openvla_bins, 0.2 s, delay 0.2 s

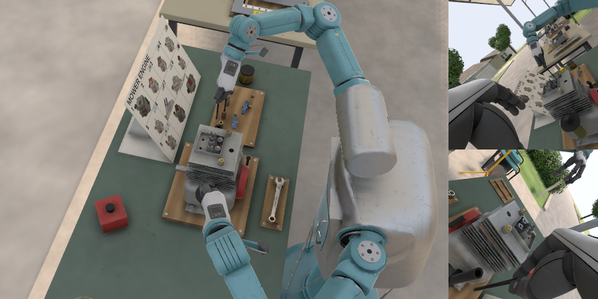R -17 -155 1506, -35 53 78, -20 77 -61, 0, tips 15 37 125, 17 53 126, 7 45 63. L -29 151 1176, -16 27 95, 19 95 -24, 82, tips 15 2 125, 21 -96 126, 4 -96 125. Base. Camera 2169, 9 -58 -81

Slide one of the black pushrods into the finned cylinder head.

121 138 89 127 128 128 0 128 128 128 128 128 128 128 128 128 128 128 128 128 128 128 219 128 128 128 128 128 128 128 128 128 128 128 128
